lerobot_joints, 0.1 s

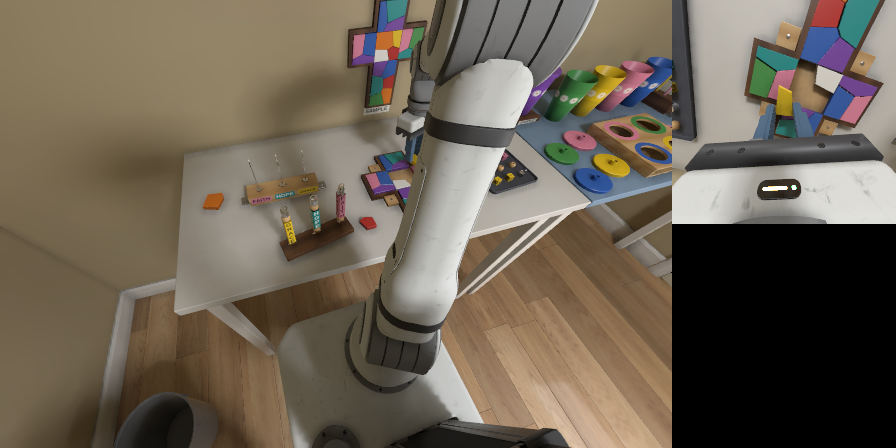R joints 29 17 107 -6 61 134, 457 -240 57, -11 -4 -99, -35 94 0, 25. Torso joints 307. Camera -8 128 527, 54 -18 -82, -31 -95 0
{"j1.pos": 28.7, "j2.pos": 16.5, "j3.pos": 106.7, "j4.pos": -5.9, "j5.pos": 61.1, "j6.pos": 134.0, "grip.pos": 23, "t1.pos": 306.9}

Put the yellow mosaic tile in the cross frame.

{"j1.pos": 28.0, "j2.pos": 15.9, "j3.pos": 109.5, "j4.pos": -5.2, "j5.pos": 60.1, "j6.pos": 142.8, "grip.pos": 17, "t1.pos": 306.9}
